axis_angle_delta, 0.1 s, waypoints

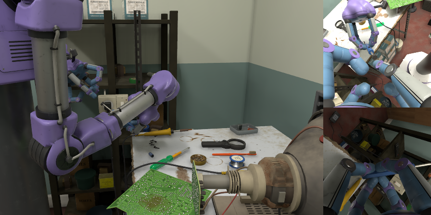R 424 -38 854, 3 72 -69, 51 58 63, 17, tips 0 -19 176, 15 -8 173, -3 18 175, -17 8 174. L 358 92 965, 12 -76 -64, -86 -40 32, 14, tips 0 0 178, 34 0 132, 0 -34 132, -34 0 132. Camera -247 -779 1233, 73 62 -30, 65 -76 0

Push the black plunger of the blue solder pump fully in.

right position: 0.0 -0.1 0.0; rotation: 0.22 0.43 -0.88 0.4; gripper: 0.2; thumb: -0.4 2.4 -1.7; index: -2.1 2.6 -1.5; middle: 2.1 -2.9 -2.2; ring: 2.3 -2.6 -1.7
left position: 0.1 -0.6 0.2; rotation: -0.96 0.26 -0.09 0.9; gripper: 1.4; thumb: 0.0 0.0 0.0; index: 0.0 0.0 0.0; middle: 0.0 0.0 0.0; ring: 0.1 0.0 0.1
